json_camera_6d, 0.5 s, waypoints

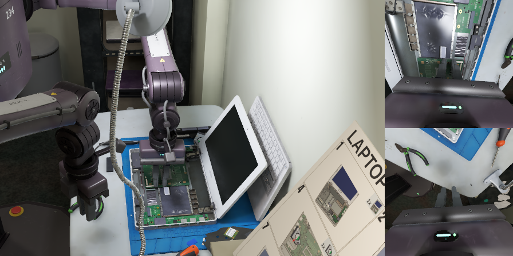R -227 183 1087, -3 80 59, 69 45 -57, 13. L -85 139 1311, -8 82 57, -99 1 -17, 12. Base. Camera 916, 4 -81 -59
{"right": {"position": [-0.227, 0.183, 1.087], "rotation": [0.723, -0.391, 0.570, 0.690, 0.449, -0.567], "gripper": 0.013}, "left": {"position": [-0.085, 0.139, 1.311], "rotation": [0.146, 0.571, -0.808, -0.986, 0.014, -0.168], "gripper": 0.012}, "base": [0.000, 0.000, 0.000]}

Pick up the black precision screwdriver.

{"right": {"position": [-0.242, 0.156, 1.148], "rotation": [0.501, -0.497, 0.708, 0.864, 0.323, -0.385], "gripper": 0.025}, "left": {"position": [-0.078, 0.092, 1.298], "rotation": [0.178, 0.570, -0.802, -0.981, 0.041, -0.188], "gripper": 0.030}, "base": [0.000, 0.000, 0.000]}
